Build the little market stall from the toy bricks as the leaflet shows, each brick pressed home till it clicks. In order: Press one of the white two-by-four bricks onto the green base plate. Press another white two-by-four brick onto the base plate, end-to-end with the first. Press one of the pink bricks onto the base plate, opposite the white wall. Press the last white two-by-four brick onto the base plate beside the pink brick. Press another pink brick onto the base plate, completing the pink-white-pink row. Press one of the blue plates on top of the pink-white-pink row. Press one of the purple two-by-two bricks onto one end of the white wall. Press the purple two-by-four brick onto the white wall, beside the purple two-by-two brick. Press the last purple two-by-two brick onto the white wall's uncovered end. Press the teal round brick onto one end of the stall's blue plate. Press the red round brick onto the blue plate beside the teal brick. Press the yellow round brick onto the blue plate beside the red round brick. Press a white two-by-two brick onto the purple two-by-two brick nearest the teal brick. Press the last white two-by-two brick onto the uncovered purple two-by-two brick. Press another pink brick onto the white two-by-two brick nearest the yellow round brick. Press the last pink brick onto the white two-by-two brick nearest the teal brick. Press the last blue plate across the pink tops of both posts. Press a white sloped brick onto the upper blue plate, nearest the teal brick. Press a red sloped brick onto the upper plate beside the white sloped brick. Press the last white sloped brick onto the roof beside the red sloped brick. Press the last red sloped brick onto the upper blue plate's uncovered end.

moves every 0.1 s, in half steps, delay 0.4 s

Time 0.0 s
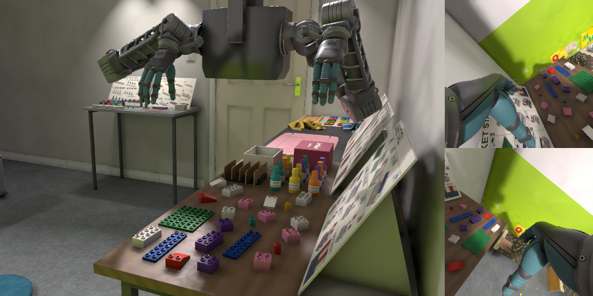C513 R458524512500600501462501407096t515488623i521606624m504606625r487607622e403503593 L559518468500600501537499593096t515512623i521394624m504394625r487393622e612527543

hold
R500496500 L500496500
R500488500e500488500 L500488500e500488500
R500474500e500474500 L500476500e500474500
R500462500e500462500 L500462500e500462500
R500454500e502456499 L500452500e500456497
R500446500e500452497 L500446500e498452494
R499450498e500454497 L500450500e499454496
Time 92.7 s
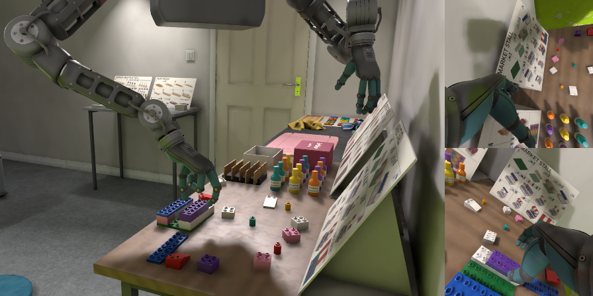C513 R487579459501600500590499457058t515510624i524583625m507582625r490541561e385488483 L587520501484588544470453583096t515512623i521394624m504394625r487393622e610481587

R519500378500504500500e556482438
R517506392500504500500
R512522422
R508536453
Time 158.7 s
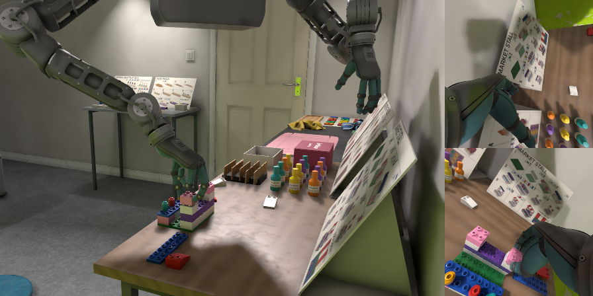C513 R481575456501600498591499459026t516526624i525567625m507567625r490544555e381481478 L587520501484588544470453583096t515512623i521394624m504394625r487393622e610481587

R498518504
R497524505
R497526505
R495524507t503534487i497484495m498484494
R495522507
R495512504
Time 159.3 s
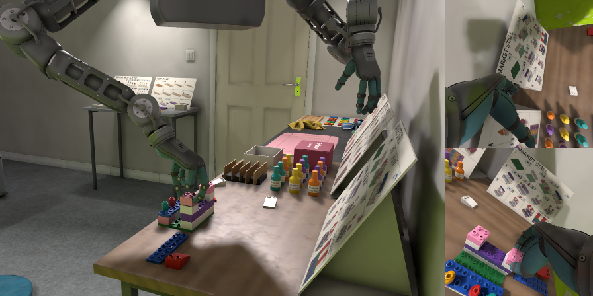C513 R481576456501600498591498459026t516526624i525566625m507567625r490544555e382482478 L587520501484588544470453583096t515512623i521394624m504394625r487393622e610481587

R496506501
R497506500
R497506500
hold
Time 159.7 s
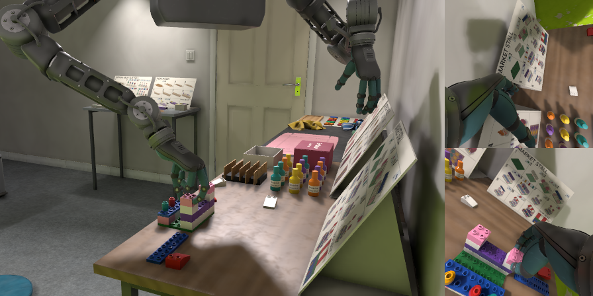C513 R481577456502600498591498459026t515526624i524566624m506566624r490544555e382482479 L587520501484588544470453583096t515512623i521394624m504394625r487393622e610481587

hold
R498504501t502518495i499492498m500492497
R498502501t500501500i500499500m500499500
R500498500t500498500i500502500m500502500
R498494501t500496500i500504500m500504500
R498486501t500494500i500507500m500507500r500499502
R500478500i500507500m500506500r500497506
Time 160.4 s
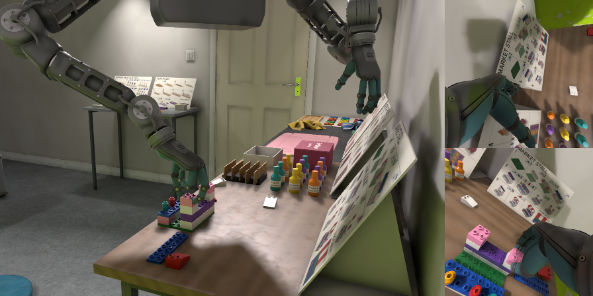C513 R481576456501600498591498459026t515526624i524566625m506566625r490544555e382482478 L587520501484588544470453583096t515512623i521394624m504394625r487393622e610482587

R502476499t500498500i500503500m500503500r500497506
R500478500r500498506
R498486501r500500505
Rr500500504
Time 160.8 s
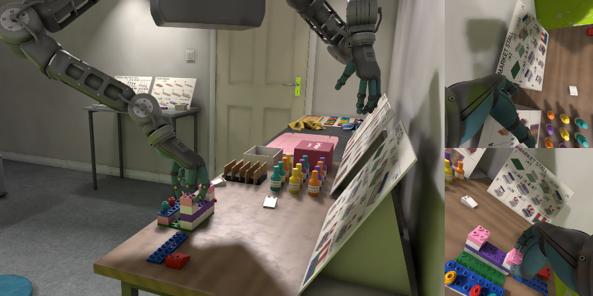C513 R481575456501600498591499459035t514521624i524571625m506571625r490543556e381482478 L587520501484588544470453583096t515512623i521394624m504394625r487393622e610482587

hold
hold
Rt501499501i500502501
Rt500493501i498510502m499491496
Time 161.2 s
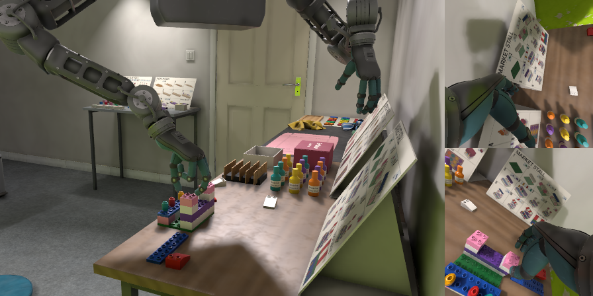C513 R481571456501600498591499459041t514519624i524574625m506574625r490540564e380479478 L587520501484588544470453583096t515512623i521394624m504394625r487393622e610481587

Rt500482502i496520502m499476479
Rt500475500i494522500m500471460
Rt500477497i494520496m501480460
Ri495512497m501494476
Rt500493498m501498491
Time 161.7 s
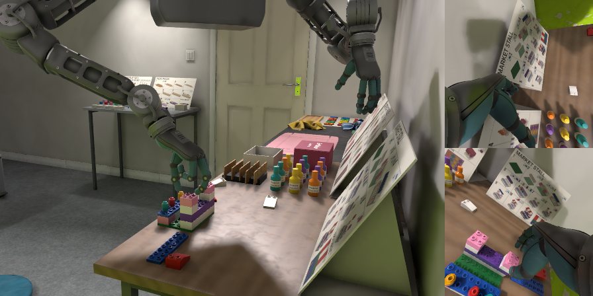C513 R481570456501600498591499459043t515517625i523578626m506572624r490540566e380479478 L587520501484588544470453583096t515512623i521394624m504394625r487393622e610481587

Ri499503499m500500495
hold
Rm500501497
hold
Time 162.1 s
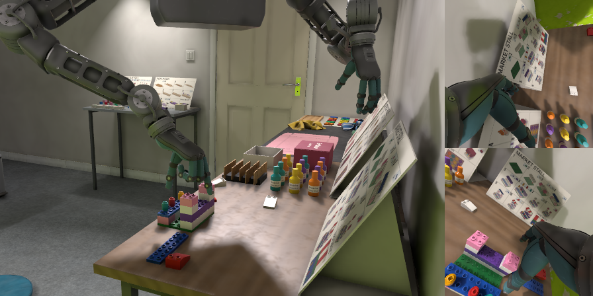C513 R481570456501600498591499459068t515490623i516602625m506543580r490540566e380479478 L587520501484588544470453583096t515512623i521394624m504394625r487393622e610481587

R498498494t501515502i500489502
R496492485t501517499
R490490467501498502500t500515497i500487500
R481494446501496502500t500510490i500489492
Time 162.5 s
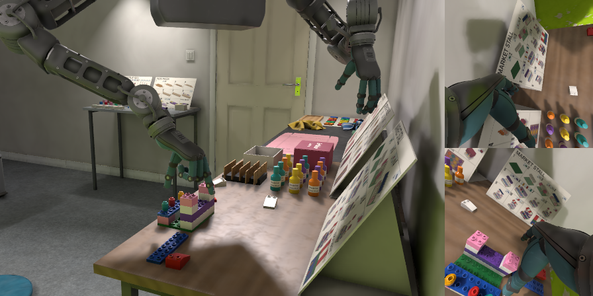C513 R481570456501600498591499459072t515488623i515606624m506543575r490540566e380479478 L587520501484588544470453583096t515512623i521394624m504394625r487393622e610481587

R473506424501494502500t501511485i500489488
R468522408503492500500t501511487i501489484e518466448
R472548420t500506492i501492489e530484451
R484578451t499503497i500497494e539518472
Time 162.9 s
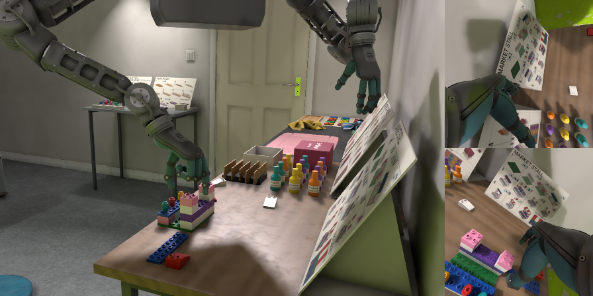C513 R480569452500600499592499460047t515506621i515591625m506544574r490540566e380478476 L587520501484588544470453583096t515512623i521394624m504394625r487393622e610481587

R497592490t500502499i499502501e542540492
R501578502i500499500e537540502
R500556500t500501500
R499538498
